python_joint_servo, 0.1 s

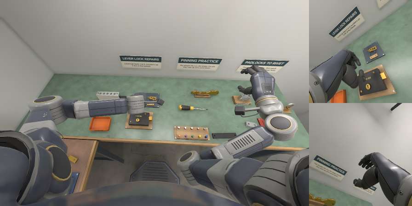R joints -37 18 89 123 50 -66 -53, 480 -359 354, 77 -4 -64, 64 -3 77, 50, tips 15 14 124, 21 79 126, 4 79 125, -12 80 122, -28 82 109. L joints 37 60 -108 107 19 -81 89, 450 89 139, 0 0 -100, -99 -13 0, 6, tips 17 -32 106, 18 -62 107, 6 -43 74, -10 -40 66, -21 -39 60. Torso joints 772. Base. Head 3 58. Camera 103 3 739, 53 3 -85, 5 -100 0
right.servo_j([-0.650, 0.306, 1.550, 2.153, 0.865, -1.159, -0.928])
right.gripper.move(0.050)
right.move_thumb(0.015, 0.014, 0.124)
right.move_index(0.021, 0.079, 0.126)
right.move_middle(0.004, 0.079, 0.125)
right.move_ring(-0.012, 0.080, 0.122)
right.move_little(-0.028, 0.082, 0.109)
left.servo_j([0.650, 1.050, -1.879, 1.866, 0.330, -1.419, 1.551])
left.gripper.move(0.006)
left.move_thumb(0.017, -0.032, 0.106)
left.move_index(0.018, -0.062, 0.107)
left.move_middle(0.006, -0.043, 0.074)
left.move_ring(-0.010, -0.040, 0.066)
left.move_little(-0.021, -0.039, 0.060)
torso.move(0.772)
base.move(0.000, 0.000, 0.000)
head.move(0.054, 1.012)

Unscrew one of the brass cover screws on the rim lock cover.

right.servo_j([-0.651, 0.305, 1.551, 2.153, 0.865, -1.158, -0.928])
right.move_index(0.021, 0.080, 0.126)
right.move_little(-0.027, 0.082, 0.109)
left.servo_j([0.735, 1.115, -1.945, 1.879, 0.375, -1.186, 1.353])
left.move_thumb(0.017, -0.031, 0.106)
left.move_index(0.017, -0.062, 0.107)
left.move_middle(0.006, -0.044, 0.074)
